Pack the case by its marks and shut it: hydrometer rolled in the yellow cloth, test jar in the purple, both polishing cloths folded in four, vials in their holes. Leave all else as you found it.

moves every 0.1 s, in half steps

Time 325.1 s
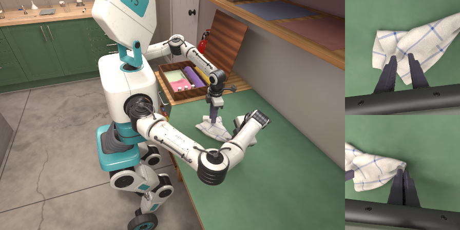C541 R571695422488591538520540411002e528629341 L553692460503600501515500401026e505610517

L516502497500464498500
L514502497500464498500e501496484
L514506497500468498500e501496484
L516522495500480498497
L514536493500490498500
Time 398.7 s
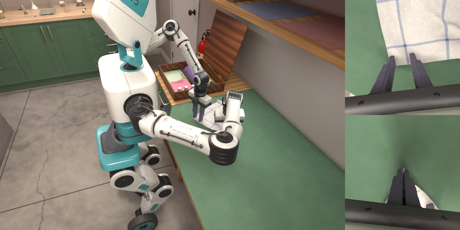C541 R564694437504598521400503504003e537622353 L534702474500600500568500427034e498594526

L500506500
L500506500500500502496
hold
hold
hold
L500506500502500500495
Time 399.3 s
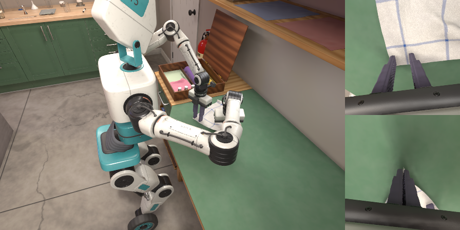C541 R564694437504598521400503504003e537622353 L534702474500600500568500427030e498595526

hold
L500504498500500500495
R500500500 L502504498
L502506498500502500495
hold
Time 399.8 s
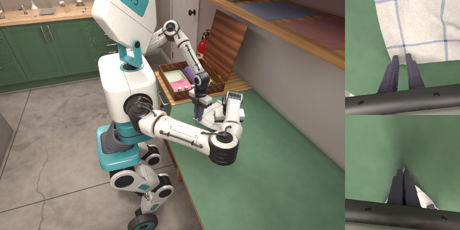C541 R564694437504598521400503503003e537622353 L535702474500600500568500426017e498595525

L502506498500500500496
L502506496
L502506496500500500496
hold
L502504498500500500497
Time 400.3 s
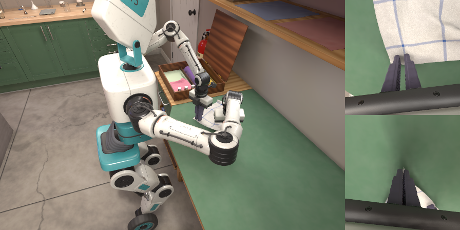C541 R564694437504598521400503504003e537622353 L535702473500600501568500426010e498595524

L502506496
L502506498500500500495
L502506496
L502506498
L504504496
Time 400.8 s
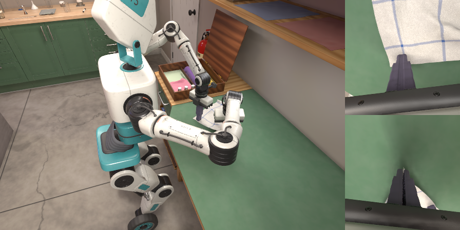C541 R564694437504598521400503504003e537622353 L536702473500600501568501426000e499595524

hold
hold
L502506498
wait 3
L502500498
L502498498498500500500
L502494498
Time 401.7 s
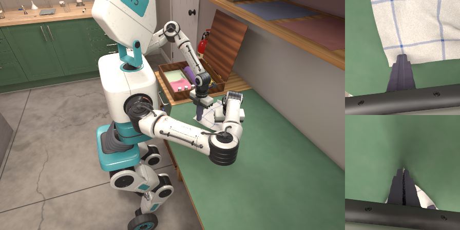C541 R564694437503598521400503504003e537622353 L536702472500600500567501426000e499595524

L502488500498500500513
L500486500
L500486500500498500539
L498488500
L498490500500500500538
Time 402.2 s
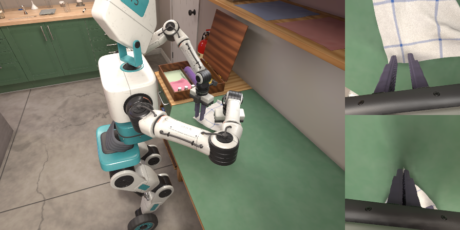C541 R564694437503598521400503504003e537622353 L536699472500600500568500427036e498594525

L498492500
L500494500
hold
hold
hold
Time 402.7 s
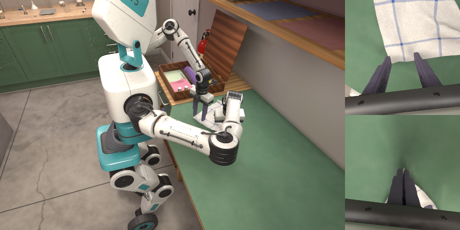C541 R564694437503598521400503504003e537622353 L536698472500600500568500427052e497593525

L500516500
L500528500500500498500
L500522498
hold
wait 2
L500502502
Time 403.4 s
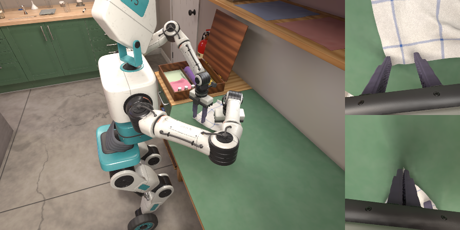C541 R564694437503598521400503504003e537622353 L536702472500600500568499427052e498595525

L500504502
L498506500
L500508500
L500508500
L500508500
L500508500500500500495
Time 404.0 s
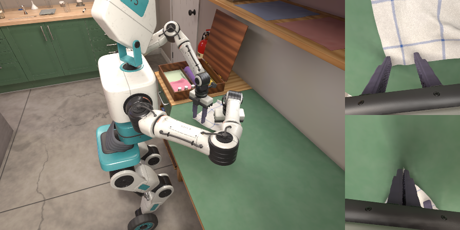C541 R564694437504598521400503504003e537622353 L536702472501600500568500426052e499596525

hold
L500508500500500500495
hold
L500506500
hold
L500506498498500500493
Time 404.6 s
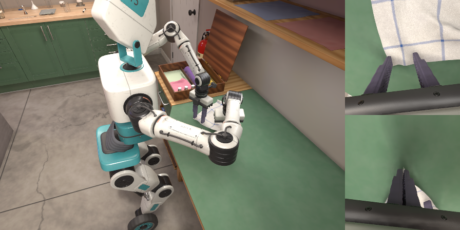C541 R564694437504598521400503504003e537622353 L536702472501600500568500427048e499596525

hold
L502506496500500500494
hold
L504508496498500500495
L504508494498500500500
